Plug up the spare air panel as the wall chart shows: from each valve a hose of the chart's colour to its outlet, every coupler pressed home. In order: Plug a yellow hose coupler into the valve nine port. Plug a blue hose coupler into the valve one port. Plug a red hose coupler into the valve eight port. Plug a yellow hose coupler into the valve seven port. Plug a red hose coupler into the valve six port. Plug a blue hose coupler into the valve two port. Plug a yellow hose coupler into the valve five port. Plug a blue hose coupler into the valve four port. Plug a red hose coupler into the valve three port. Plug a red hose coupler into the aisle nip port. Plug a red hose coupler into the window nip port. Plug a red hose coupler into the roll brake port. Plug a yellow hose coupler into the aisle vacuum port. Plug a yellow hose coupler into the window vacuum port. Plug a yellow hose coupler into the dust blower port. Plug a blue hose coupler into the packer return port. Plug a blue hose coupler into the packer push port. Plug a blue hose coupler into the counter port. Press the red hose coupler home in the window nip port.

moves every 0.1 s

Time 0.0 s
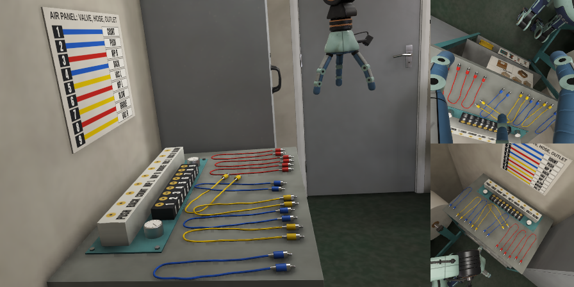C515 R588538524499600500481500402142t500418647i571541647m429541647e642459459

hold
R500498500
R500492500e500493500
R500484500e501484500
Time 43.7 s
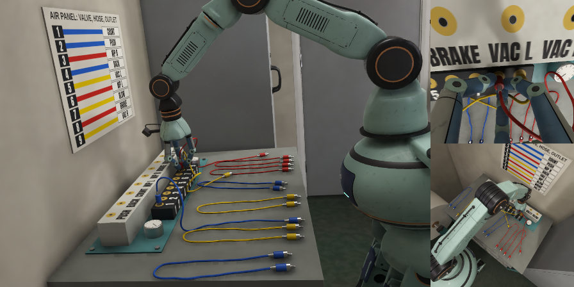C515 R467587537506599510564488576006t500482645i504505645m494504644e529473511

R500500500t500499501i512504501m490506502
R499495500t500498501i514505501m488507502
R499491500t500498501i514505502m487507503
R500492500t500498500i507503501m490505502
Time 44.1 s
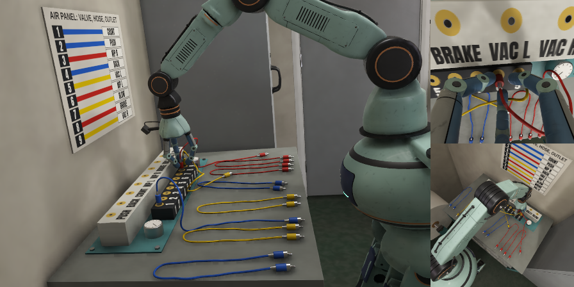C515 R466584537507599510564488576024t500480647i518510646m483510646e529472510

Rt500499500i502501501m493503501
hold
Ri499499500
Rm499500501
Rm501500501
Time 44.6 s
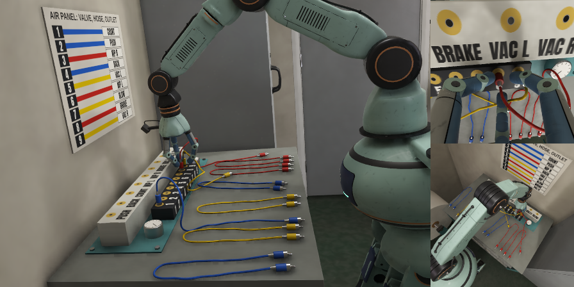C515 R467584537507599510564488576029t500479647i518510647m478512647e530471510

Rm502499500
Rm503499500
hold
Rm503499499
hold
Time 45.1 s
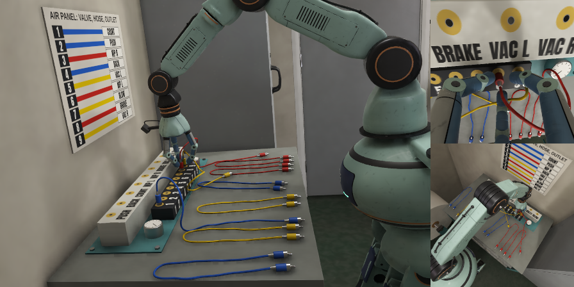C515 R467584537507599510564488576026t500479647i518510646m481511647e530471510

R499493499
R498482498m501500500
R498470497
R498460496
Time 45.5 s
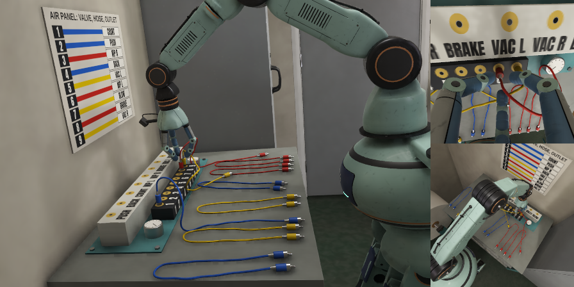C515 R466576536507599510564488576025t500479647i518510646m482510647e532468509

R507462489500496500500
R521470480499490501500
R532483475497480501500
R536495474494471501500
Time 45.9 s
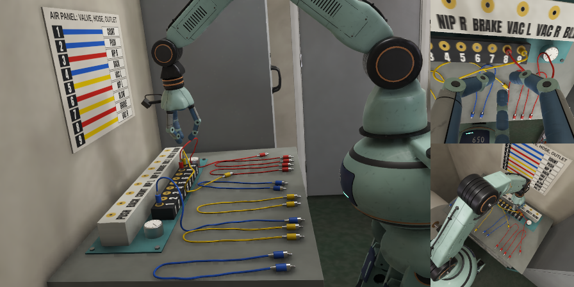C515 R473564528503600509551490586025t500479647i518510646m482510647e542455504

R535503475493466501500
R532505478493465501500
R532506479493464500500
R531506479493465499500
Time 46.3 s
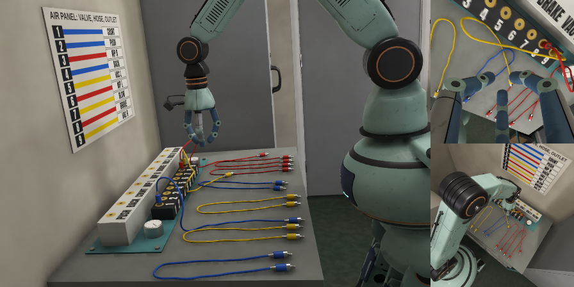C515 R488565517499600500500500600025t500479647i518510646m482510647e552446501

R531507478493464498500
R531508479494464497500
R531509479494464496500
R530509479494465495500
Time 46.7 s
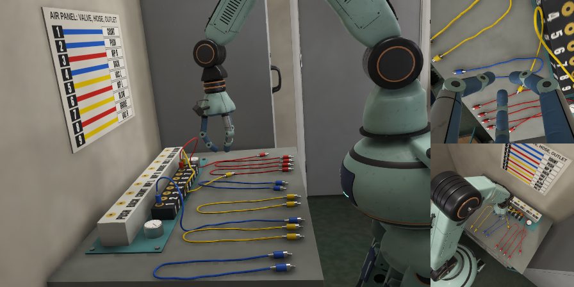C515 R502569507504600491449509585025t500479647i518510646m482510647e556443499

R530511479495464494500
R529512479496465494500
R529515478496464494500
R528517479497465493500
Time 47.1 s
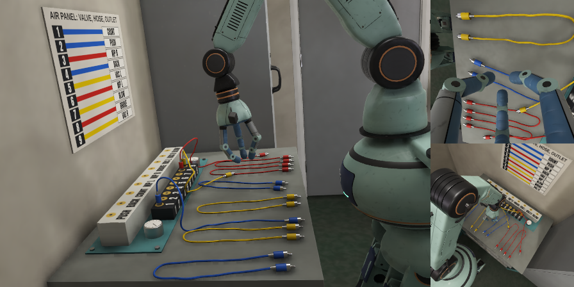C515 R515574497517598491413520545025t500479647i518510646m482510647e555443495

R528520480498469494500
R527522480499475495500
R523522483499483497500
R517519488500491498500
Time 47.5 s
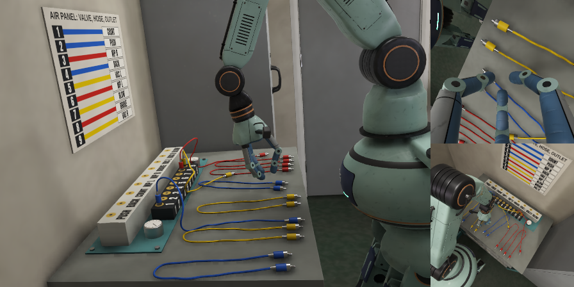C515 R526584488527596498404527508025t500479647i518510646m482510647e549447490

R510512494500497499500
R504505497
hold
hold
hold
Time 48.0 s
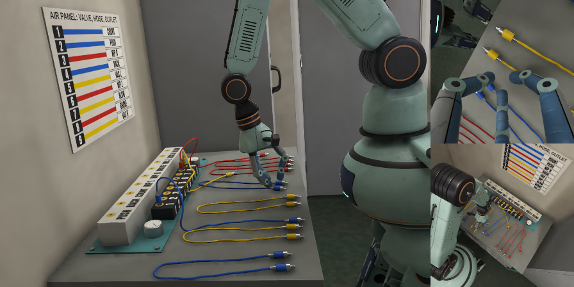C515 R529587486528596499404528505025t500479647i518510646m482510647e548448488

hold
R507505497500502500500
R515510494500504500500
R517511493500504500500
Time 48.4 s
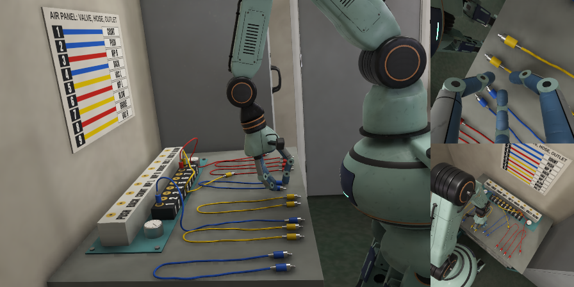C515 R533590485528596498404528509025t500479647i518510646m482510647e547449488

R516511494500504500500
R513512494
R509512495499501500500
R505510498
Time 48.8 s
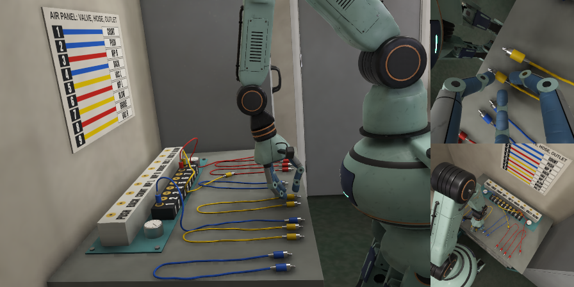C515 R538595482528596496405528512025t500479647i518510646m482510647e544451486

R503507500
R503504500
R503502499
R504503499
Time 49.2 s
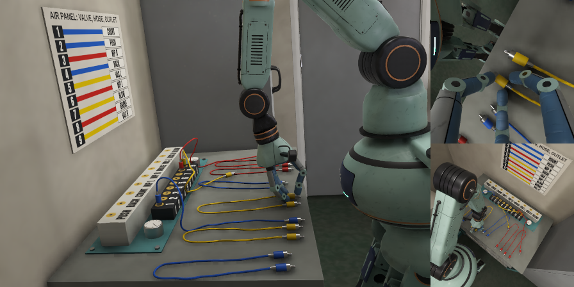C515 R539597482528596496405528512025t500480646i518510646m482510647e543452486

R504504500
hold
hold
R500502500t500501500
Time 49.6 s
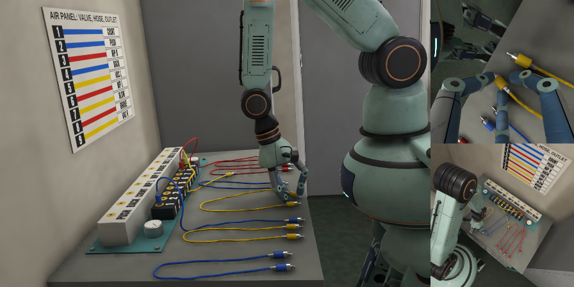C515 R540597482528596496405528512025t500479646i518510646m483510646e542452486

hold
hold
Rt500502500m499500500
Rt500500501i496498500m504497500
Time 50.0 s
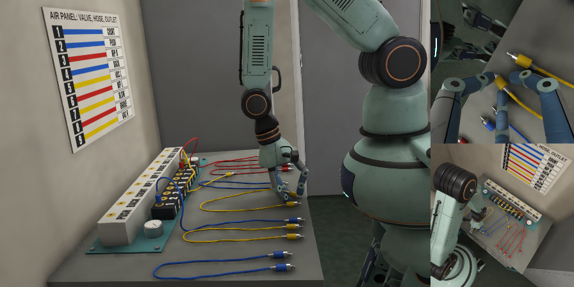C515 R540597482528596496405528512025t500479646i518510646m483510646e542452486

Rt500499500
Ri496498500
Ri496498500m504498500
Ri496498500m504498500
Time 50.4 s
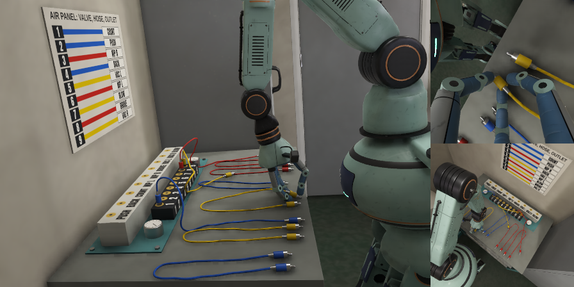C515 R540597482528596496405528512019t500478646i513507647m487507647e542453486

Ri496498500m504498500
Ri495498500m505497500
Ri499500500m503499500
Rt500505498i493496496m507496496
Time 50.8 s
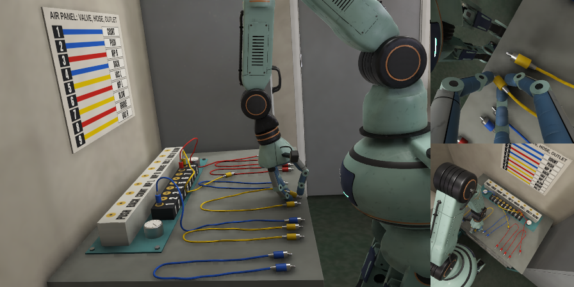C515 R540597482528596496405528512016t500478646i512506647m490506647e542452486

Rt500507498i492496495m508496495
R500501500t500508497i490494494m509495494
R500497500t500509497i490494494m510494494
R500493500t500509497i489494494m511494494
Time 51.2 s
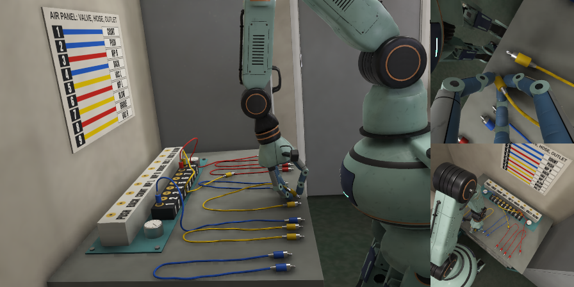C515 R540596482528596496405528512010t500480646i509505645m492504645e543452486

R500488500
R500483500t500509497i489494494m510494494
R500478500t500510496i488493493m511493493
R500479500t500511495i487492492m512493492
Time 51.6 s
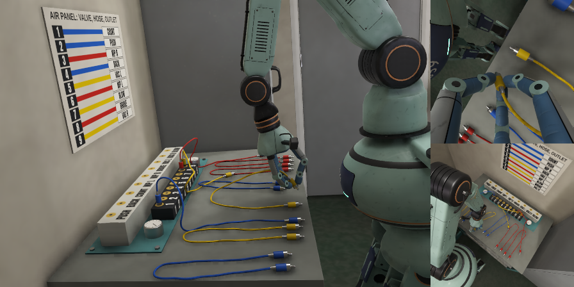C515 R540588482527596496405528512009t500481646i508505645m492504645e550447487

R500488500t500511495i487492492m513492492
Rt500512494i486491491m514492491
Rt500513494i485491491m515492490
Rt500514493i484490490m516491489
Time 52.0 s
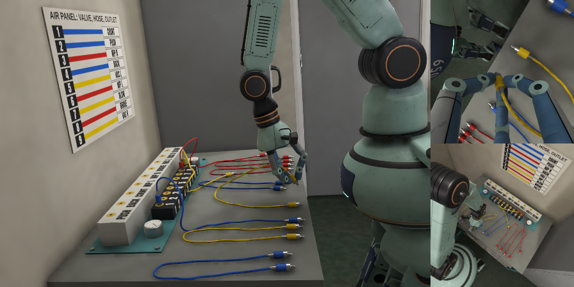C515 R540586482528596496405528512008t500481646i508504645m493504645e552445487

Rt500515493i484490489m517491489
Rt500516492i483489488m518490488
R499498501i482489487m518490487
R495488503500499501500t500517491i481488486m519489486
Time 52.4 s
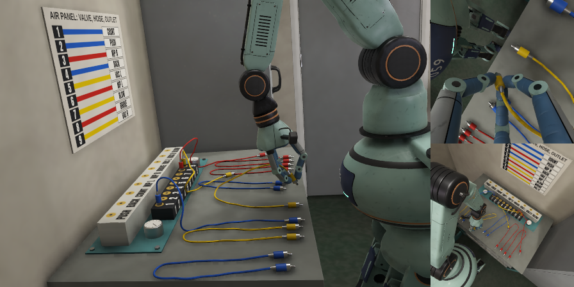C515 R540585482527596496405528512007t500481646i508504645m493503645e553444487

R490477505501496501500i482488487m518490487
R485467508501491502500t500515492i484489488m516490488
R479461511500484503500t500514493i485490490m515491490
R474459514500475505500i486490490m514491490
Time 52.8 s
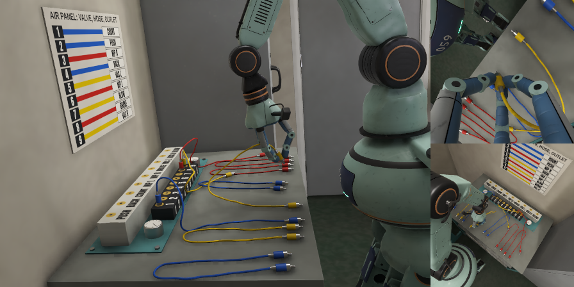C515 R532570487523597501403523494007t500481646i508504645m493503645e564438488

R469459516499467506500m514492491
R465463518498464507500i487490491m513492491
R462469520498464507500
R461477521497464506500t500513493
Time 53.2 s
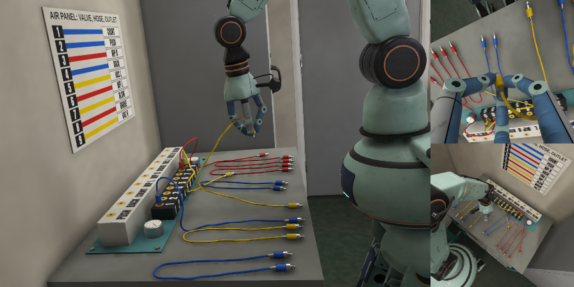C515 R516555496510599507418512443007t500481646i508504645m493503645e573434489

R460483522496465505500m513492492
R460488522496467505500m512492492
R461492521495469505500
R461494521494469504500
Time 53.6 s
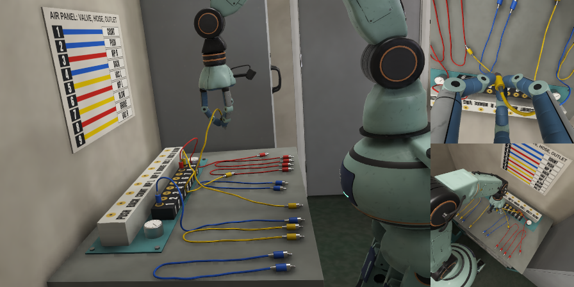C515 R499550505500600502455502411008t500481645i508504645m493503645e569435493

R461495522494468503500i488490492
R460496523494468502500
R458497523494468502500
R456498524493466501500
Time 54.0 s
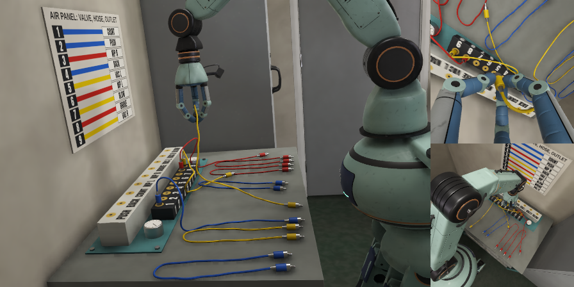C515 R481548516499600491503491400008t500481645i508504645m493503645e557442500

R454501525492465499500
R454511525493465499500
R459525522494469499500
R476542513496478499500
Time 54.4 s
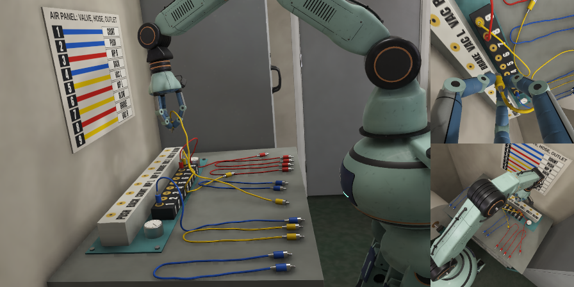C515 R463555526508598483549481415008t500481645i508504645m493503645e537461510

R494553504498488499500
R505551500499495500500
R509545499
R506534499
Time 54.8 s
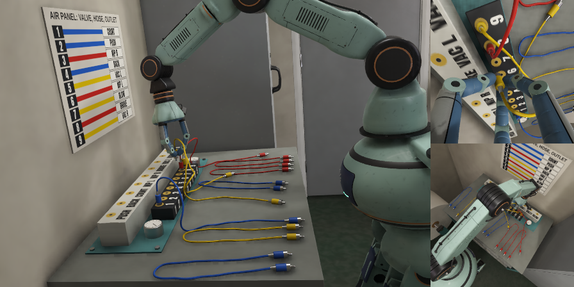C515 R465576526510598481555479419008t500481645i508504645m493503645e530472513

R503525499
R501514500m511492493
hold
hold
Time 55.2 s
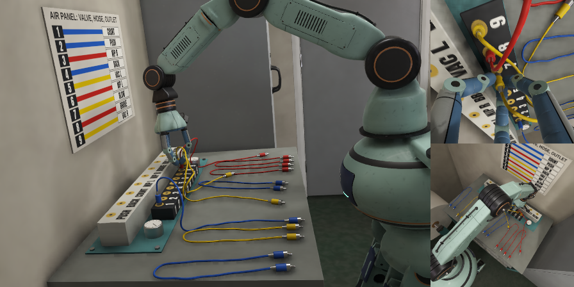C515 R465581526510598482555479419008t500481645i508504645m493503645e529475514

hold
hold
hold
hold
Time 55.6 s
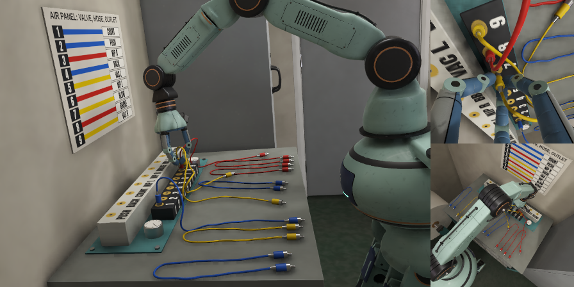C515 R465581526510598482555480419008t500481645i508504645m493503645e529474514

R500504499498500498500t500514493i489489491
R500508498497500497500
R500508499498500498500
R500506500
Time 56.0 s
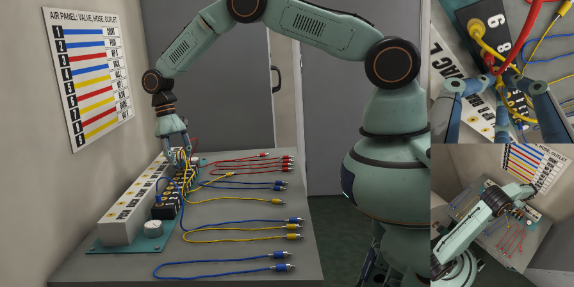C515 R465584526513597479554475419008t500481645i508504645m493503645e527478515

R500504500
R500504500
Rt500512495i485492490m515492490
hold
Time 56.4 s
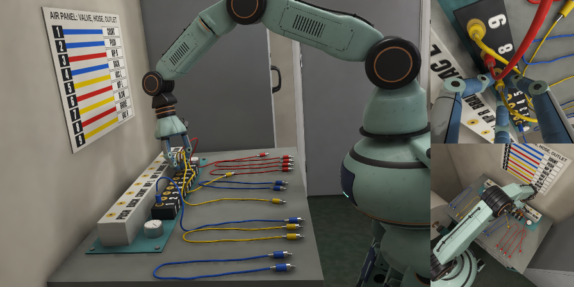C515 R465585526512597479554475419007t500481645i508504645m494503645e527478515

hold
R500506499t500519490i478487483m522488483
R501510499t500524487i473484477m526485477
R501513499i473484477m526485477
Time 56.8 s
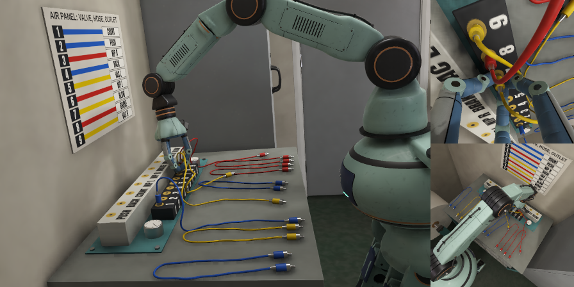C515 R465586526512597479554476419006t500482645i507504644m495503644e526479515

R502514498500500499500t500524487
R501512498
hold
hold
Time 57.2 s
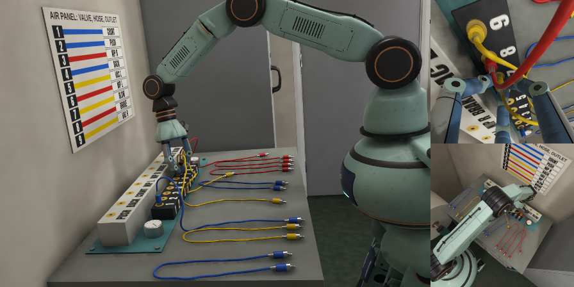C515 R465588526512597480554477419005t500482644i506505644m495504644e526480515

R501505499t500522488
R500502499t500518491i479486483m520487484
R500501499t500508497i494495494m504496495
R500500500t500499501i508503501m490504502
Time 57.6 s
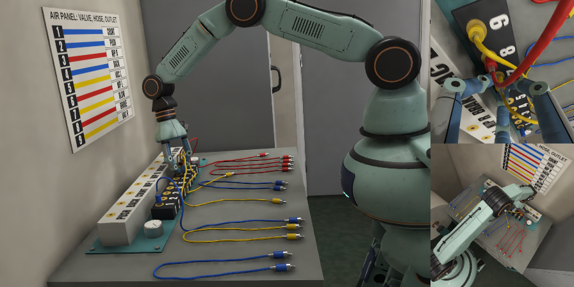C515 R465587526513597480554476419007t500482645i507506644m494505644e526480515

R499495501t500498502i511505502m487506503
R499491501t500498502i513505503m486506503
R499493501m492504502
Ri503501501m497501501
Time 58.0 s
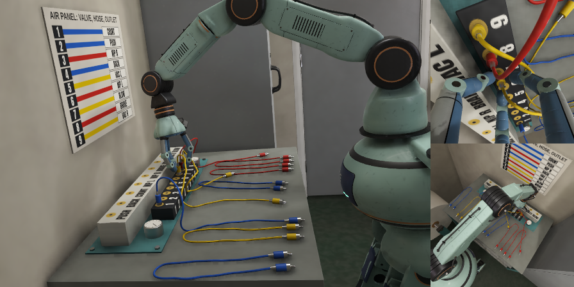C515 R464585526513597479554476419026t500480647i519511647m481510647e526479515

Rm501500500
R500500500
Ri499500500
hold
R500497501
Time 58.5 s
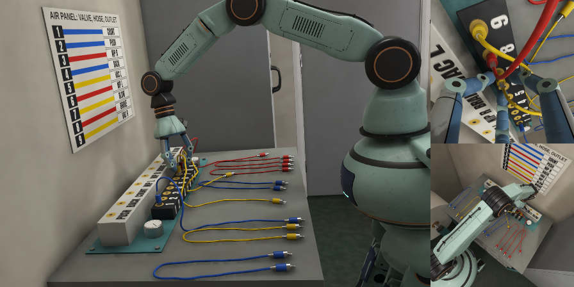C515 R464584526513597479554475419025t500479647i518510647m482510647e526479515

R499492502
R498488503500499500500
R498485503500498500500
R498484503499496501500
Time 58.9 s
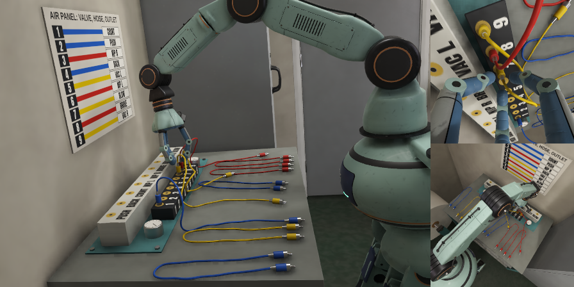C515 R464579528513597479556475421025t500479647i518511647m482510647e527478515

R498484503499493502500
R498485503499492502500
R498485503499492501500
R498486503499491501500
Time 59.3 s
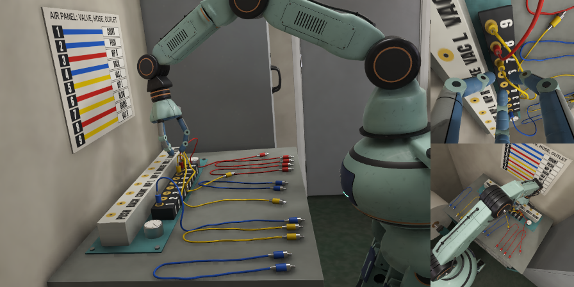C515 R463572529513597479566476428025t500479647i518511647m482510647e529475515

R497486503499491502500t500498500i501501500m498501500
R497485504499492502500t500487500i512507500m488507500
R498483504498492501500t500483500i515508500m485509500
R498481504499493501500
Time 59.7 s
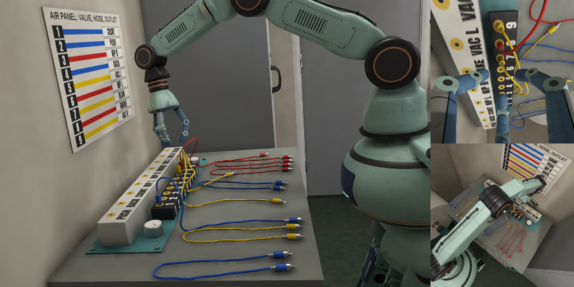C515 R462565531513597479575476438050t500466647i528516647m472516647e530474515

R497480504499496501500
R497480504499498500500
R497482504500499500500
R498488503
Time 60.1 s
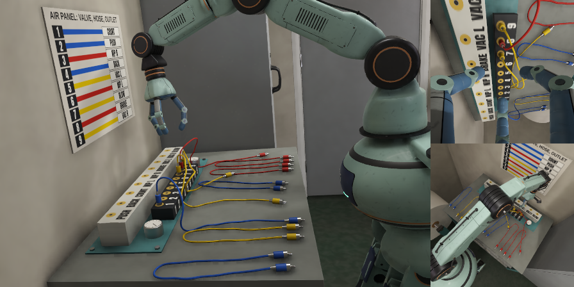C515 R461556532513597479577477440059t500462647i533519647m467519647e531473516

hold
hold
R511500505500502500500t500503500i497499500m502498500
R523500511501505501500t500513500i489494500m511494500
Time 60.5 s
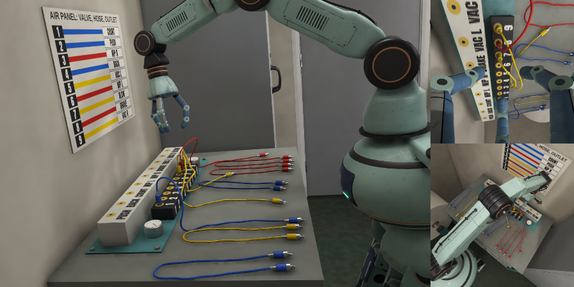C515 R464556534512597479576477439057t500464647i532518647m468519647e532471516

R533500516502513502500
R539501519504522502500t500513500i489493500m511494500
R540501519505530502500i495497499m505497499
R537502517506535502500t500505500i495497500m505497500
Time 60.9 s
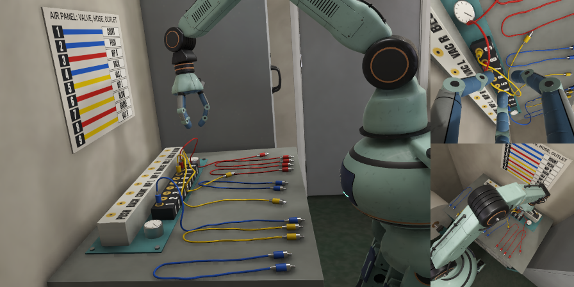C515 R480557542502598482548484414031t500478647i521512647m479512647e545456517

R535503516507536502500t500504499i496498499m504497499
R534503515508536501500t500507497i491495497m508495497
R534504515508536499500t500500499i499499500m502499500
R533505515508536498500
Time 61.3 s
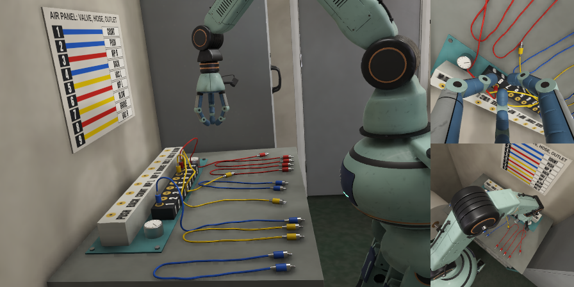C515 R495559548495600495495495400020t500482645i515509646m484509645e557446515

R532507515507536498500
R532508515507536497500
R532509515506536495500m499500500
R530510515506536495500t500500501
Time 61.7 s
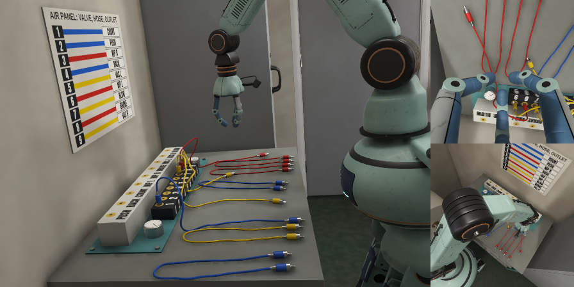C515 R510563555500600506443505418024t500480646i518510647m483510646e562442514

R530511515505537494500
R530513515504537494500
R529515515504537493500
R529517515503537492500
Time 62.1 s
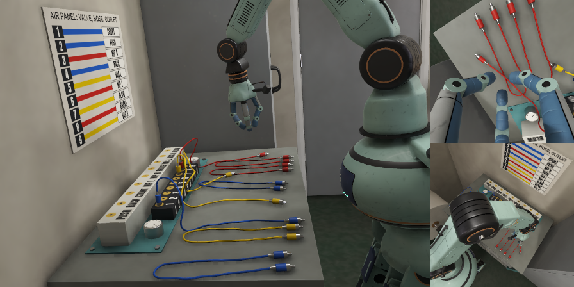C515 R524569561514599508409516461024t500480647i518510647m482510646e562444518

R528520515502536492500
R529523515501536493500
R528527514500531494500
R526530513499524495500
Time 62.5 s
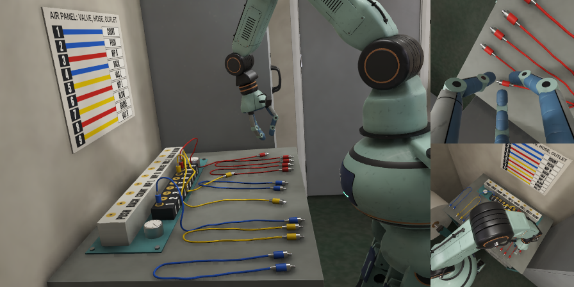C515 R537580567526597497404526509024t500480647i518510647m482510646e559451528

R520526510500514497500
R514520507500506499500
R507511503
hold
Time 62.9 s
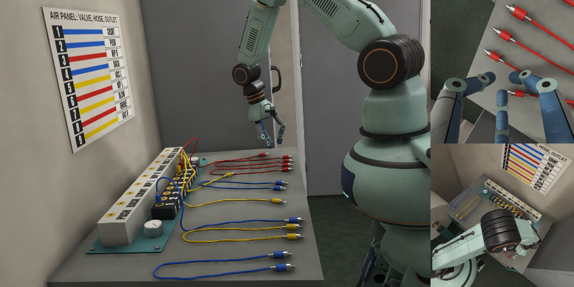C515 R542587569527596494406528518024t500480647i518510647m482510646e558456535

hold
hold
hold
R511511492501499500500
R521520485501498500500
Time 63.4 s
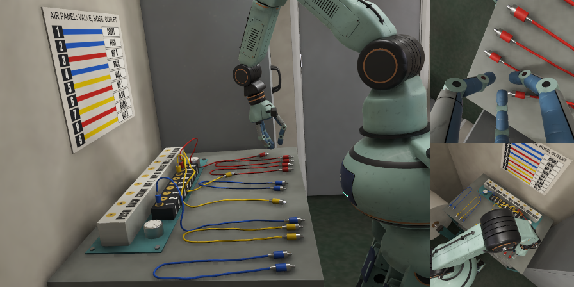C515 R544589568527596495405528517024t500480647i518510647m482510646e557456535

R518519487500498500500
R510514493
R505509497
R503507499
